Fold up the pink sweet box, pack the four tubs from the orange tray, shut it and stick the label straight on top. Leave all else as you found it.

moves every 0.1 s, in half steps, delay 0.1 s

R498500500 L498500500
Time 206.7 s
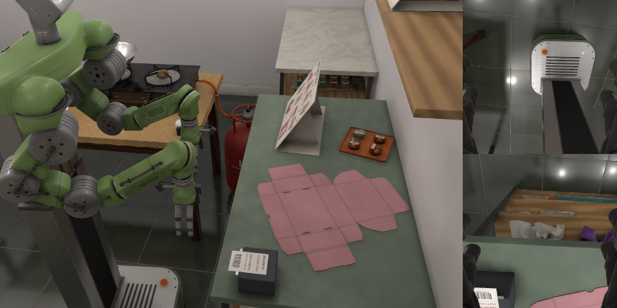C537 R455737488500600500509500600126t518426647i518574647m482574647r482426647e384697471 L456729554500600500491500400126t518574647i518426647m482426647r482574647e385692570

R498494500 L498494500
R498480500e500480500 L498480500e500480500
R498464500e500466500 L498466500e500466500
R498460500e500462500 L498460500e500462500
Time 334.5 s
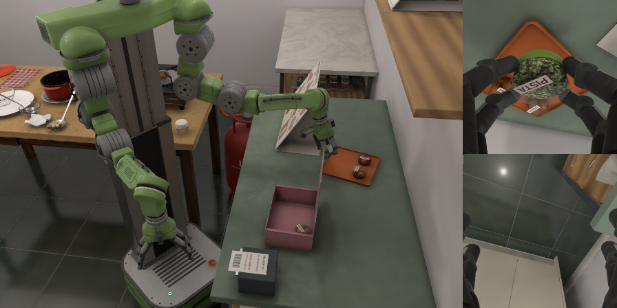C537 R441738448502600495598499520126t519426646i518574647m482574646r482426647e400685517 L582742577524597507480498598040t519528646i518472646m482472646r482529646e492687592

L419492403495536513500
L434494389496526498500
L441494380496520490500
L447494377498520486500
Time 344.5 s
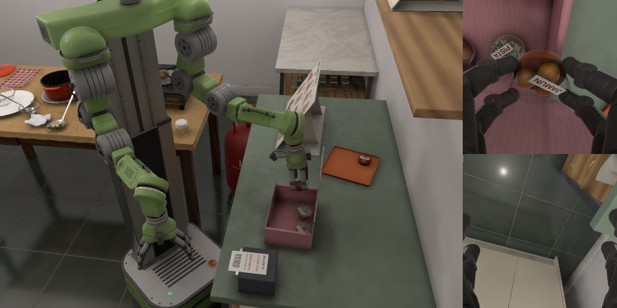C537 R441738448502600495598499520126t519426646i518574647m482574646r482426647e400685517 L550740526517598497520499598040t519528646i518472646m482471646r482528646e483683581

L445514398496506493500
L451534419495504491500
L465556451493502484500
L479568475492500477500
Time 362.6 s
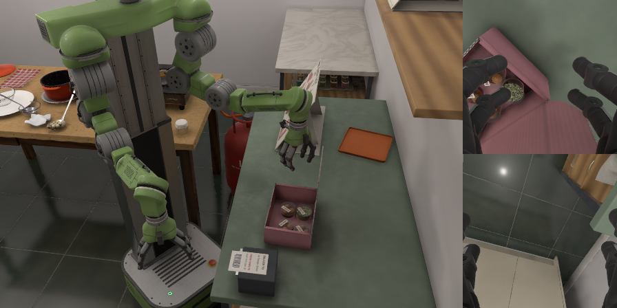C537 R441738448502600495598499520126t519426646i518574647m482574646r482426647e400684517 L549730546504600498587498549062t519539646i518461647m482461647r482539647e483681588

L466488461504542504500
L488496487
L499498501499502501500
hold
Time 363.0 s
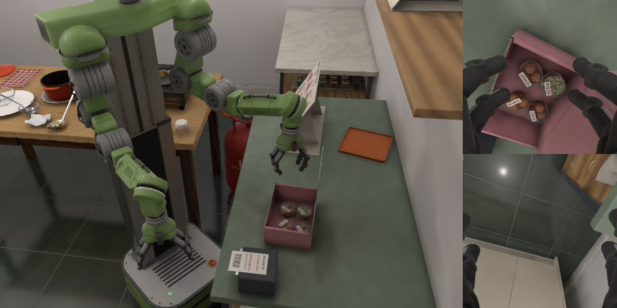C537 R441738448502600495598499520126t519426646i518574647m482574646r482426647e400684517 L542728536501600501598499519062t519539646i518461647m482461647r482539647e483680584

hold
L499500501
hold
B501499503
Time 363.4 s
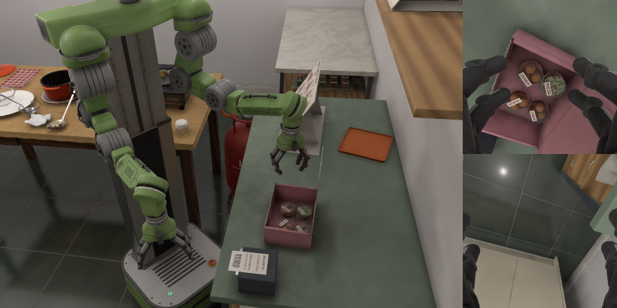C537 R441738448502600495598499520126t519426646i518574647m482574646r482426647e400684517 L542728537500600500598500519062t519539646i518461647m482461647r482539647e483680584

B503496512
B507492525
B511487538
B515483550
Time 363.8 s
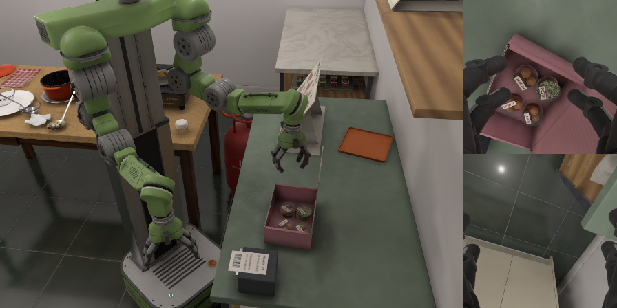C537 R448737447502600495597499525126t519426646i518574647m482574646r482426647e402684514 L544728541500600500597500524062t519539646i518461647m482461647r482539647e482680585

B518480559
B520478567
B522477571
B523476574
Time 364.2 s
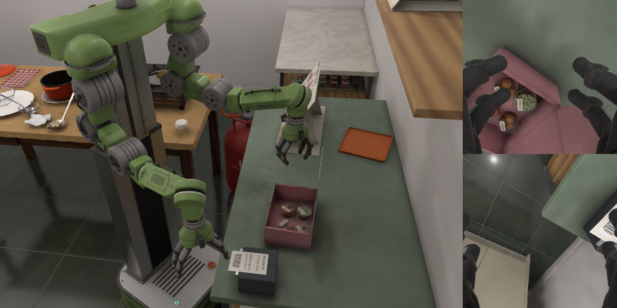C537 R471738444503600496591499542126t519426646i518574647m482574646r482426647e413684502 L548728553500600500591500542062t519539646i518461647m482461647r482539647e480680585

B522476574
B521477573
B520479568
B518481560
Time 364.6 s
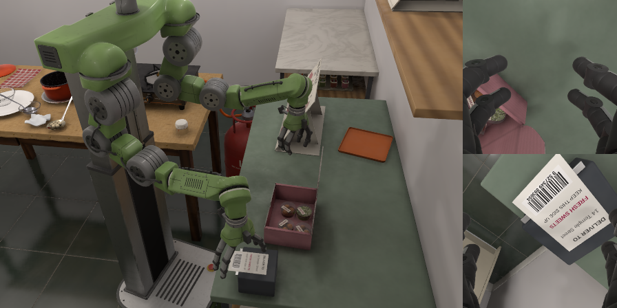C537 R500738446504600496579499561126t519426646i518574647m482574646r482426647e430684490 L551728570500600500579500561062t519539646i518461647m482461647r482539647e477680586

B515483550
B512486540
B508491527
B504496514
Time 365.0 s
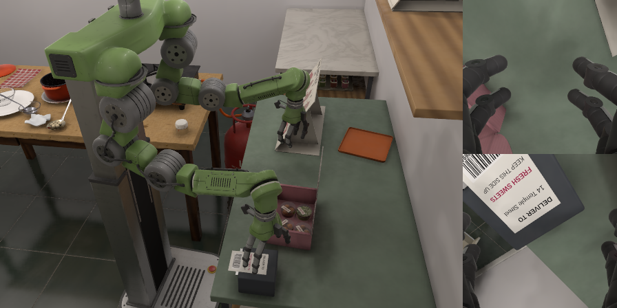C537 R518738451504600497569499572126t519426646i518574647m482574646r482426647e443684484 L550728581500600500570500572062t519539646i518461647m482461647r482539647e474680586

hold
L497498505
hold
hold
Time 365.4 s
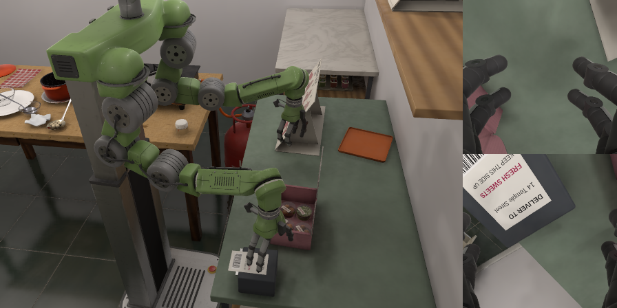C537 R519737452505600497568499573126t519426646i518574647m482574646r482426647e445684484 L550728583500600500569500573062t519539646i518461647m482461647r482539647e474680587

hold
R504496501502472500500t500504500i500497500m500496500r500503500e502498500 L506502471496528503500e517510494
R509492505504444499500t500510500i500491500m500490500r500509500 L510504444491556505500
R511490507506434499500t500512500i500488500m500488500r500512500 L513504436489566508500
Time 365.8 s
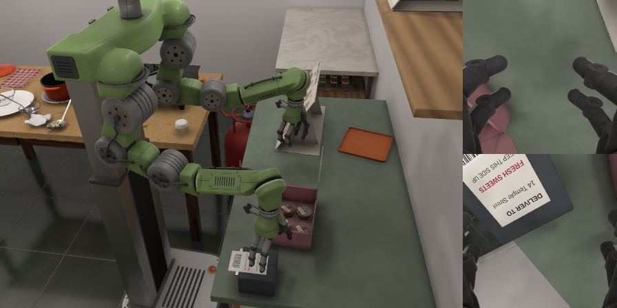C537 R520737452505600499557498582126t519429647i518572647m482571647r482428647e446684483 L551729578498600498579502562062t519539646i518461647m482461647r482539647e475680586

R513488508506434499500t500510500i500489500m500488500r500511500 L513504436489564508500
R511488509504434501500t500507500i500489500m500488500r500511500 L513504436489564508500
R511490507504434501500t500505500i500489500m500488500r500511500 L517502437491564505500
R511490507506434499500t500505500i500489500m500488500r500511500 L539490446495556497500
